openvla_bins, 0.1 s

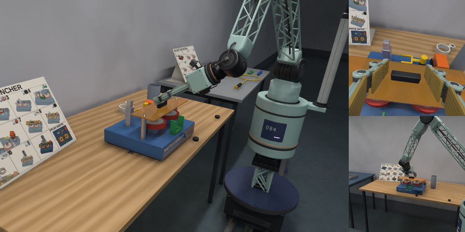R -47 -81 1214, -79 34 51, 44 -29 85, 86. Base. Camera 570, 9 -93 -36

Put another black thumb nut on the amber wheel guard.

132 120 126 126 130 123 125 128 128 128
